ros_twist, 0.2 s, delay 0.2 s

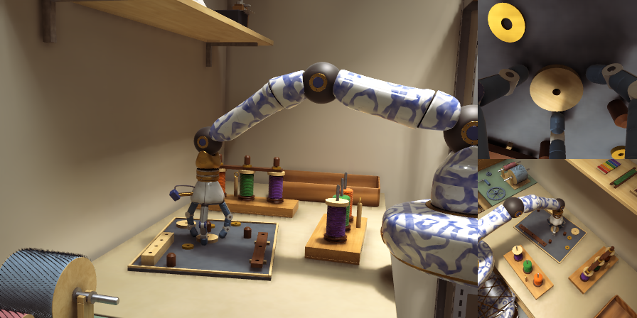R 669 -53 802, 0 0 -100, 17 -98 0, 68, tips 0 -42 147, 36 21 146, -36 21 146. Base. Camera 258 1121 1189, 27 -95 -14, -96 -27 2

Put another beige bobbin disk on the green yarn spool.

twist: {linear: {x: 0.000, y: 0.000, z: 0.000}, angular: {x: 0.00, y: -0.02, z: 0.00}}
gripper: {position: 0.048}
thumb: {thumb_x: 0.000, thumb_y: 0.009, thumb_z: 0.000}
index: {index_x: 0.000, index_y: 0.000, index_z: 0.000}
middle: {middle_x: 0.000, middle_y: 0.000, middle_z: 0.000}
cmd_vel: {linear: {x: 0.000, y: 0.000}, angular: {z: 0.00}}
